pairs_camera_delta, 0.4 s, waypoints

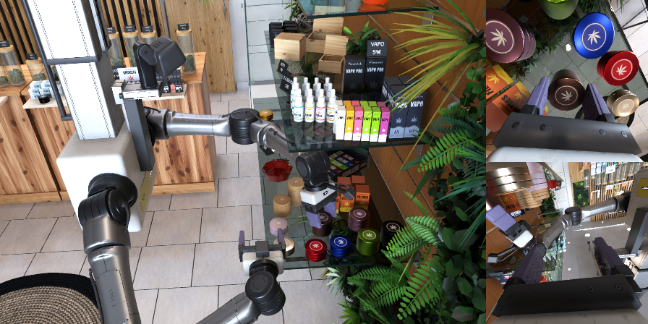R 47 195 1061, -2 -56 83, -100 6 2, 86. L 233 160 1201, 23 90 37, -75 41 -52, 57. Camera 869, -6 -83 -56

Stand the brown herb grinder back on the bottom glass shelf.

R: position x=+1 y=+0 z=+0 rotation rx=+0.1 ry=+0.0 rz=+0.0 | L: position x=+0 y=+2 z=+1 rotation rx=+0.0 ry=-0.1 rz=+0.0 grip=+16
